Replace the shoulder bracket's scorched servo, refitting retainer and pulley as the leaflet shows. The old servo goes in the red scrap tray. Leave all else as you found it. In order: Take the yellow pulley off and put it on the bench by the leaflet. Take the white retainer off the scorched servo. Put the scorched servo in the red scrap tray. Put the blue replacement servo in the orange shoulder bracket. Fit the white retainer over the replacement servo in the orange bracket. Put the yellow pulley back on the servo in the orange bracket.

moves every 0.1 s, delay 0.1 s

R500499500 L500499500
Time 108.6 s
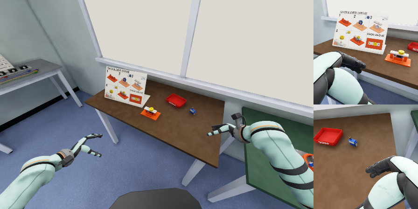C543 R567609321429566526563542565081t513490603i518589604m503589605e616607238 L434623312569567526530506405081t513510603i518411604m503411605e387605209

R504503501503498500500 L510500502
R510510502507496499500 L527502504500502499500
R515517503510495498500 L541504506500503498500
R519521503512493498500 L549505508499503497500
R521523503513493498500 L553505509499503497500
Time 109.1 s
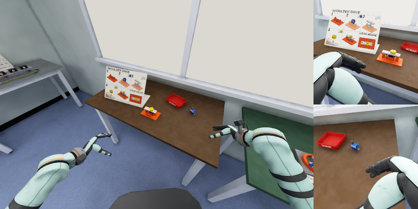C543 R572615322429564528559533573081t513490603i518589604m503589605e611612231 L447625314571566524527505404081t513510603i518411604m503411605e393612213

R521523504514493497500 L553505509499503497500
R519522504513493497500 L553505508499503497500
R517520503512494498500 L553505508500503497500
R515517503511495498500e489505490 L552505509500503497500
R513514503510495498500e492504494 L552505509499503497500
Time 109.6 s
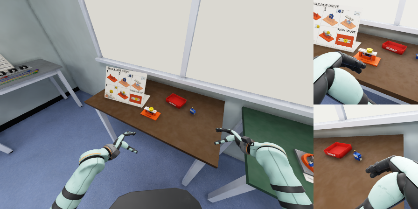C543 R582627324427560534549512586081t513490603i518589604m503589605e602616218 L477628318576562519522503403081t513510603i518411604m503411605e413626225

R511513502508496498500 L550505508499503497500
R509511501506497498500 L548505508500503498500e523504522
R506506501504498499500 L542504507500503498500e508500527
L535504506500502498500e503498527
L529503505499501498500e502497524
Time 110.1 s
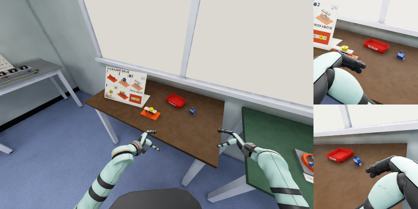C543 R587633325426557536544500590081t513490603i518589604m503589605e599617216 L503631322580559514517501401081t513510603i518411604m503411605e428630236

L523502504499501498500e502497521
L514501502500501499500e500498514
L505500500
hold
hold
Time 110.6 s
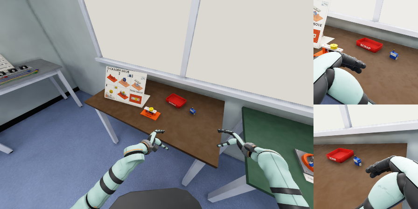C543 R587633325426557536544500590081t513490603i518589604m503589605e599617216 L512633323581558513516500401081t513510603i518411604m503411605e429629245

hold
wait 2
R498497499 L498498500
hold
L498498499
hold
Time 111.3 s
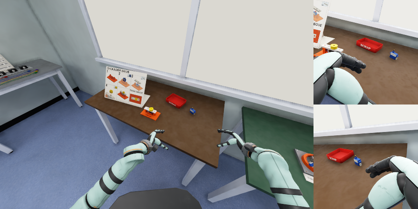C543 R587633325426557536544500590081t513490603i518589604m503589605e599617216 L512633324581558513516500401081t513510603i518411604m503411605e429629245

hold
hold
B503504498
B509510494
B514516490
B520522487
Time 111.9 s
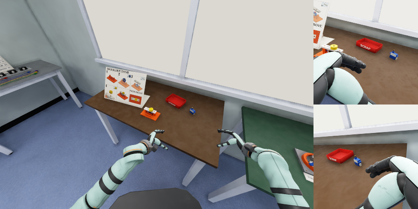C543 R586633326426557536544500590081t513490603i518589604m503589605e598617218 L511632324581558513516500401081t513510603i518411604m503411605e427629246

B525527483
B530532480
B534537477
B538542474
B541545472
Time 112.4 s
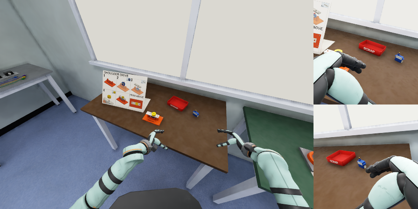C543 R586632325426557536544500590081t513490603i518589604m503589605e599617217 L511632324581558513516500401081t513510603i518411604m503411605e428629246

B544547471
B546549470
B547551469
B548551468
B548550468
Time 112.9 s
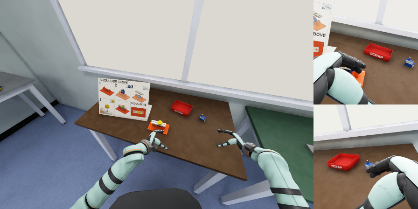C543 R587632325427557536544500590081t513490603i518589604m503589605e599617216 L512632324581558513516500401081t513510603i518411604m503411605e429629245

B546549469
B544548470
B541545472
B538542475
B535537477
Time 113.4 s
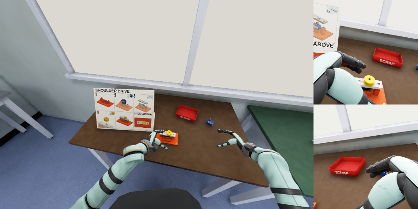C543 R587632325427558536544500590081t513490603i518589604m503589605e600617216 L512633323581557513516500401081t513510603i518411604m503411605e430629245

B531533479
B525528483
B520522487
B515516490
B509511493
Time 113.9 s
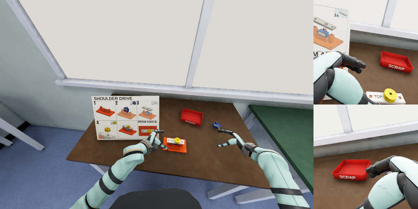C543 R587632325427558536544500590081t513490603i518589604m503589605e601617215 L512633323581557513516500401081t513510603i518411604m503411605e430629244

hold
hold
hold
hold
hold
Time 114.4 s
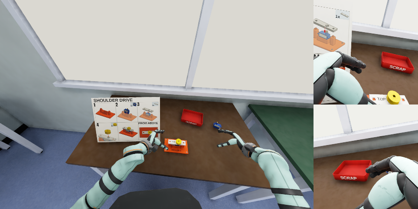C543 R587632325426557536544500590081t513490603i518589604m503589605e599617216 L512632323581558513516500401081t513510603i518411604m503411605e429629245

hold
hold
hold
hold
hold
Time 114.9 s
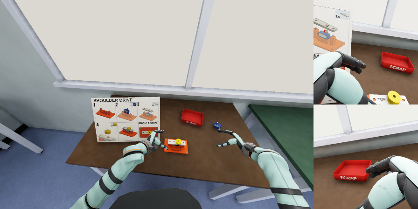C543 R587632325427557536544500590081t513490603i518589604m503589605e600617216 L512633323581558513516500401081t513510603i518411604m503411605e429629245

hold
Li499500500m500506500
Li498500500m500528495
Li496500500m501547477
Li496500500m502542464
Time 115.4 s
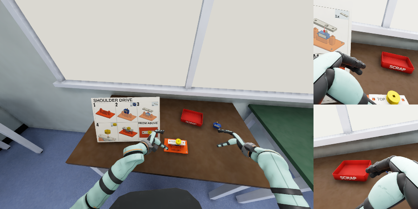C543 R587633325426557536544500590081t513490603i518589604m503589605e599617216 L512633323581558513516500401081t513510603i517411604m503421605e429629245

Lm503522467
Lm501507482
Lm500503493
Lm500501495
Rt500502501i500498501m500497500 L501500500t500498501i500503501
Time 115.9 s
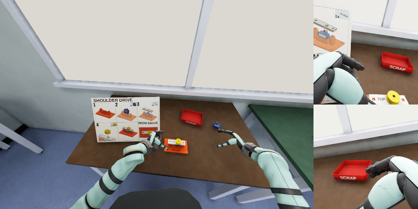C543 R587633325426557536544500590081t513490603i518589604m503589605e599617216 L512633323581558513516500401060t513511603i513412604m505464566e429629245

Rt500508501i500492501m500492500 L511505504t500492501i500508501m500499498e502498511
R498498500t500511501i500489501m500488500 L521511508t500488501i500512501e508497518
Rt500513500i500488500m500488500 L527515511t500489501i500510500
Rt500511500i500489500m500488500 L530515512500501500500t500491500
Rt500512500i500489500m500488500 L528514510t500495499i500506499
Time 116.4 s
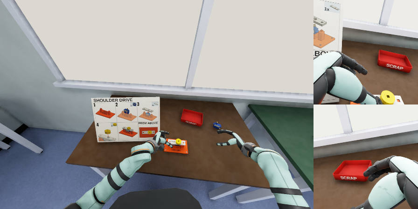C543 R587632325427557536544500590064t513501605i518577606m503578605e599617216 L520637327581557513516500401043t513500606i513425606m505463562e434628250

Rt500503500i500499500m500498500 L524513508t500497498i500502499
Rt500513499i500494500m500497500 L519512507i500503500
Rt500502500i500498500m500497500 L515510506t500497500
Rt500504500i500496500m500495500 L509510503i500504500
Rt500504500i500496500m500498500 L503509501t500490500i500512499m500500498
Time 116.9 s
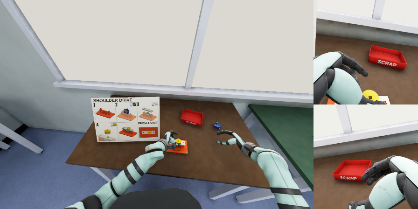C543 R587632325426557536544500590040t513515604i518567606m504568605e599617216 L533645331581558512515500401034t513493604i513430605m505463562e445627255

Rt501519496i500487498m500495499 L500505500t500498500i500502500m500501500
Rt500503499i500496499m500498499 Li500496500m500500501
Rt500494501i500502500m500499500 Lm500500501
hold
L499499499
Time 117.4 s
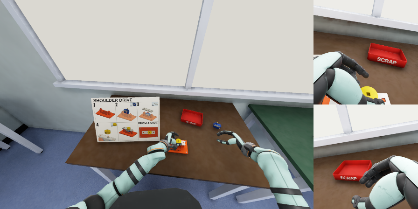C543 R587632325426557536544500590028t513521604i518560605m504563605e599617216 L534648332581558512515500401030t513490605i513432605m505464562e447627255

Rt500498500 L499504499
L499510499
L498511500
L499509500t500496500i500503500
L499507500t500494500i500505500
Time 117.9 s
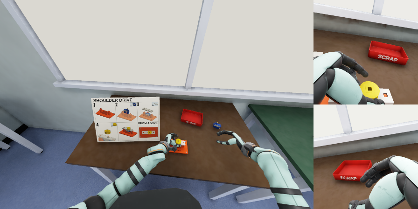C543 R587632325426557536544500590036t513515605i518563605m504564605e599617216 L534652332581557512515500401031t513490605i513431605m505464562e447627254

L499504499i500505500
Lt500495500i500505500
Lt500496500i500505500
Lt500496500i500505500
Lt500496500i500504500
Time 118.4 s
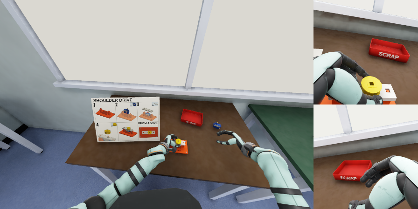C543 R587632325426557536544500590036t513515604i518563605m504564605e599617216 L534655332581558512515500401020t513483605i513438605m505464562e447627254

L499499500t500496500i500504500
Lt500495500i500505500
Lt500499500i499500500
Lt500496499i500504499m500500499
Lt500491498i501509498m500500497
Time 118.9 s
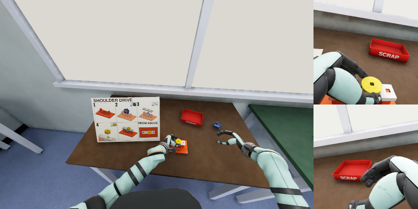C543 R587632325426557536544500590036t513515604i518563605m504564605e599617216 L534655332581558512515500401014t513480605i513442606m505464562e447627254

Lt501488497i502512497
L499498499m500500497
L499494499m500500497e496499504
L498489499t500494499i500507499e495499504
L494484498m500500497
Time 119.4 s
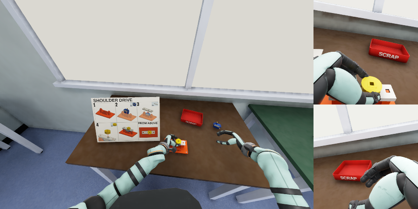C543 R587632325426557536544500590036t513515604i518563605m504564605e599617216 L534654332581558512515500401012t513478604i513443605m505463558e446627254

L488482497
L478488494i501507498
L467495491t501492499i501508498m500499498
L459498490t501491498i501509497
L456499489t501489497i501511497m500499498
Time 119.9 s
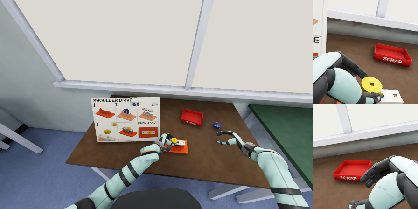C543 R586632325426557536544500590036t513515604i518563605m504564605e599617216 L525648329581558512515500401013t513479605i513443605m505463555e437628252

L458501489t501488497i502512497e460496489
L462503490t501487496i502513496
L470511492i502514496
L478518495
L487522497t501489497i502512497
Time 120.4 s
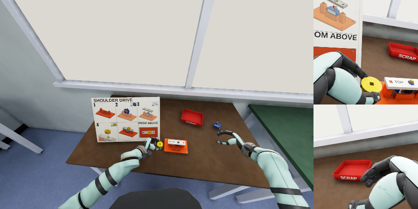C543 R587632325426557536544500590036t513515604i518563605m504564605e600617216 L504650324581558512515500401012t513478604i512443605m505462553e419626245

L494523498t500493499i501508499
L498520499t500495499i501506499
L500517500t500494499i501507498m500500501
L500514500
L499510499
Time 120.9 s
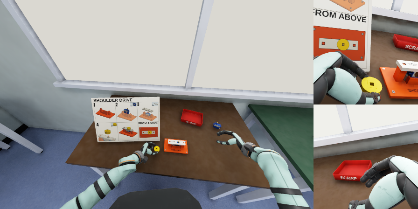C543 R587632325426557536544500590036t513515604i518563605m504564605e599617216 L501662323581557512515500401013t512478604i512443605m505462553e418627243

L499505499i501506499
hold
hold
hold
hold
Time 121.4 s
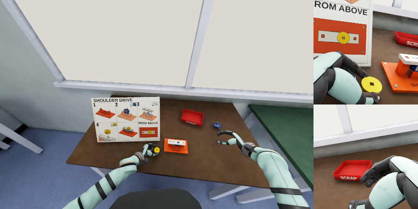C543 R587632325426557536544500590036t513515604i518563605m504564605e599617216 L501665323581558512515500401013t512478604i513443605m505462554e419627243

hold
L500498500
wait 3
L499501500
L499504500
L499504500
L499504499t501496499i501505499
L500502499t500499500i500502500
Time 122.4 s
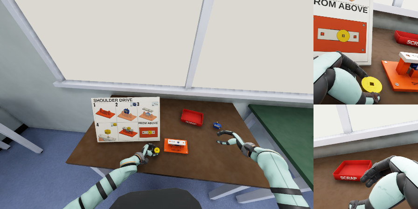C543 R587632325426557536544500590036t513515604i518563605m504564605e599617216 L501667324581558512515500401013t512478604i513443605m505462554e420627243

L500501500t500501500i500499500
Lt500501500i500499500
Lt500502500i500498500
Lt500502500i500498500
Lt500506500i500495500m500500501
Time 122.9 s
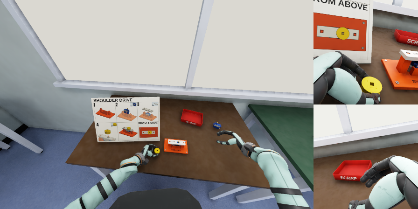C543 R587632325426557536544500590036t513515604i518563605m504564605e599617216 L501668324581558512515500401016t512480605i513441606m505462554e420627243

Lt500510500i500491500m500501504
Lm500501506
Lm500501506
hold
L499498499t500498500i500502500m500500502
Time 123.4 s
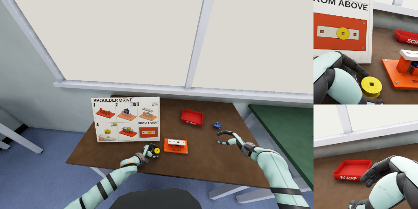C543 R587632325426557536544500590036t513515604i518563605m504564605e599617216 L501668324581558512515500401030t512490605i512432606m505463560e420627243

L499490499m500500501
L499481500m500500501
L499474500
L500469500e490496506
L506465502500502500500e492495513
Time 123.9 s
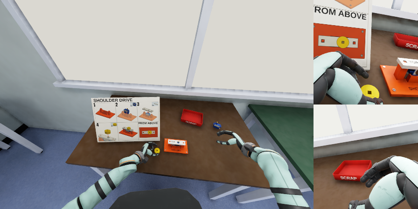C543 R587632325426557536544500590036t513515604i518563605m504564605e599617216 L501661323581558512515500401027t512488605i512433606m505464562e418627243

L515466505500504501500e499495521
L525477508500507503500
L534489510500509504500
L535495511500509505500
L533497510500508505500
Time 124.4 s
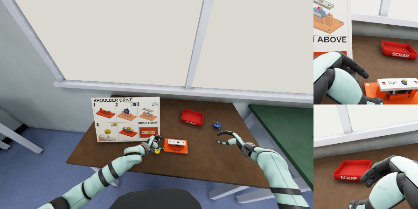C543 R587632325427557536544500590036t513515604i518563605m504564605e599617216 L512648327579561505506500400027t512488605i512433606m505464562e420624255

L530499509500508504500
L527500508500507503500
L523502507500506503500
L519505505500505503500
L512509503500503502500
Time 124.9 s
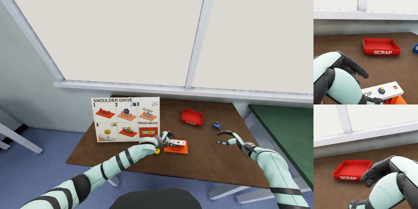C543 R587632325427557536544500590036t513515604i518563605m504564605e599617216 L528649331574567494491500400027t512488605i512433606m505464562e431619270

L505513501
L501512500
L499510499
L499508499
L499505499
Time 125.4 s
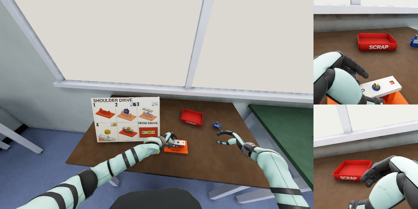C543 R587632325426557536544500590036t513515604i518563605m504564605e599617216 L532656332573568492489500401027t512488605i512433606m505464562e435619272

L499502499
hold
L499499500500501500500
Lt500497500i500503500
L499498499t500495500i500506500
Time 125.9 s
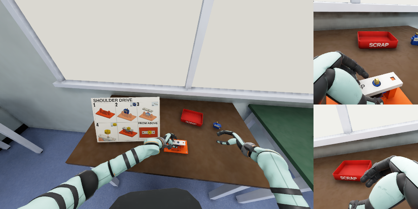C543 R587632325426557536544500590036t513515604i518563605m504564605e599617216 L532657332573568491488500401027t512488605i512433606m505464562e436619272

Li500506500
Lt500496500i500507500
Lt500496500i500507500
Lt500496500i500507500
Lt500495500i500502499
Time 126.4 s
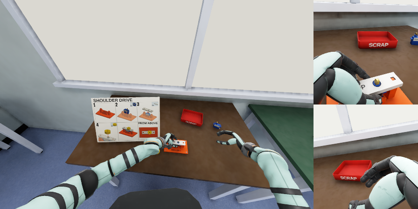C543 R587632325426557536544500590036t513515604i518563605m504564605e599617216 L532657332573568491488500401017t512482605i512441606m505464562e436619272

Lt500495500
Lt501499500i501506499
Lt501492498i502514497m500500499
Lt501485496i503522494m500500497
Lt502480493i504525491
Lm500500497
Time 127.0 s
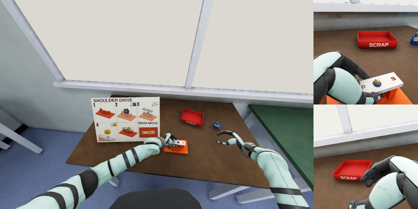C543 R587632325426557536544500590036t513515604i518563605m504564605e599617216 L532657332573568491488500401013t513478605i512443606m505463561e436619272

Lm500500497
hold
Lt501481494m500500497
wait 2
L500497498m500500498
L500495498
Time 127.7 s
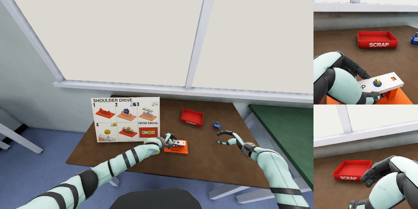C543 R587632325426557536544500590036t513515604i518563605m504564605e599617216 L531658332573568491488500401012t513478604i514443606m505463555e436619272

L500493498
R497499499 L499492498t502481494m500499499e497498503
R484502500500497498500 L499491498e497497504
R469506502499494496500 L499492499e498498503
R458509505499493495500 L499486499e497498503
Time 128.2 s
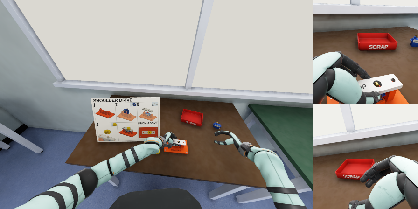C543 R582634326427559534541500591036t513515604i518563605m504564605e598618217 L532655332573568491488500401013t513478604i514444606m505462553e435618273

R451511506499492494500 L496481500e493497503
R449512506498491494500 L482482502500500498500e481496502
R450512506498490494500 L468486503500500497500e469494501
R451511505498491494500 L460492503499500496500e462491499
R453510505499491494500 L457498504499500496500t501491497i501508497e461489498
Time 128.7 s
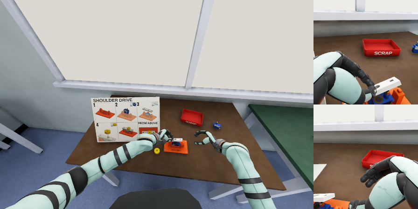C543 R556642329429568520526499597036t513515604i518563605m504564605e589624225 L522647333574566491488500401000t513467601i516460601m505462553e427616274

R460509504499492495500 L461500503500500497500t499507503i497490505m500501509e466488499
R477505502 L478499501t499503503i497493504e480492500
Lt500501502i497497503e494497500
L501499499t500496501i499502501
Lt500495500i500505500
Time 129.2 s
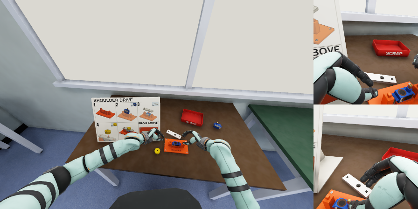C543 R543645331432572513518499598036t513515604i518563605m504564605e583628231 L510647335577563491488500401000t513470604i514453606m505464562e414612273

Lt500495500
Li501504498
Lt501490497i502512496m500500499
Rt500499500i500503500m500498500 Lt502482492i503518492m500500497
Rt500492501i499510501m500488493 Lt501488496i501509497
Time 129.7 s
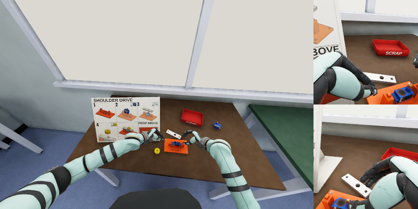C543 R543645331431572513518499598036t513515604i518563605m504564605e583628231 L510647335577563491488500401000t512467605i514459605m505463561e414612273

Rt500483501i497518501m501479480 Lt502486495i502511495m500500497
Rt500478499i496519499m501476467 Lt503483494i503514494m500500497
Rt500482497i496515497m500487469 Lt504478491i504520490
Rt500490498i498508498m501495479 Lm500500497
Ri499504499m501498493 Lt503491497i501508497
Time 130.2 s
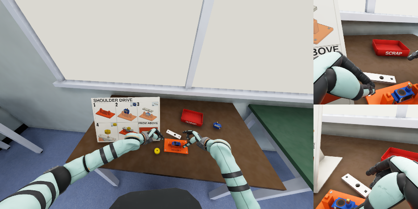C543 R543645331431572513518499598057t513492604i513587605m504537569e583628231 L510647335577563491488500401000t510464604i514459605m505463557e414612273

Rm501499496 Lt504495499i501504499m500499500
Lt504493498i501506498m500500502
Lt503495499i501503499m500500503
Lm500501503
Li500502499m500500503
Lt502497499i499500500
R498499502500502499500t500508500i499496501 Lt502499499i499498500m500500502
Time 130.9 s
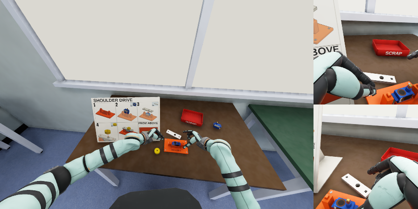C543 R543645331431572513518499598061t513489603i513589604m506536563e583628231 L510647335577563491488500401000t511466605i514459605m505463559e414612273

R496499508499505497500t500512497i499491499 Lt502507500i499490502
R493500514498507495500t500515491i500487494 Lt502517500i499480501m500500502
R491501518497509493500t500513488i500486487e483504517 Lt501520500i499477501
R490501520497511493500t501511490i501489488e486503521 Lt500515499i499483498
R490500521498512493500t500504495i501492493e485502522
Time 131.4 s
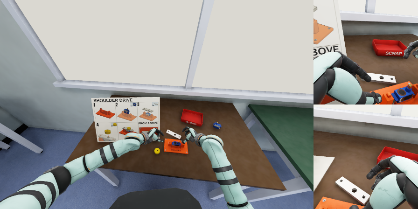C543 R540647338439577518530501596033t513508594i513571595m506536563e576630236 L510648335577563491488500401019t513483605i513439607m505463562e414612273

R490501521498512492500t500502498i500497498e484502523
R490502520498511492500t500503499e486500524 Li500499500
R491507518498510493500t500506499i500497499m500500499e490499522
R493515514498508495500t500501500i500499500e496498518
R495521509499506496500t500503499i501495499m500500499e504497513
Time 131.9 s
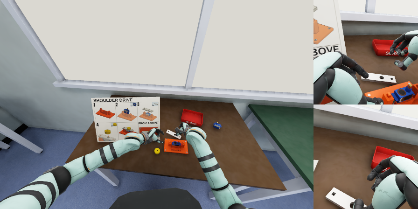C543 R536650350454585525548500588023t513515590i513565591m506536562e569630248 L510647335577563491488500401027t513488604i513433605m505463562e414612273

R498522504t500499500i500500501m500500501e511497508
R501520500m500500501e512497504
R501517499e507498502
R500514499i500501500e503499501
R500511499
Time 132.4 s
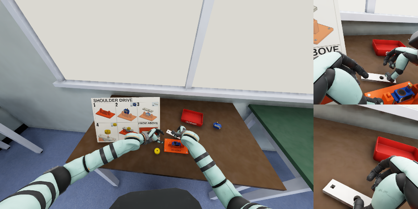C543 R535662352457587526552499586023t513514590i513564592m506536563e573629252 L510647335577563491488500401027t513488604i513433605m505463562e414612273

R500507499
hold
hold
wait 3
L500498498
R501499499
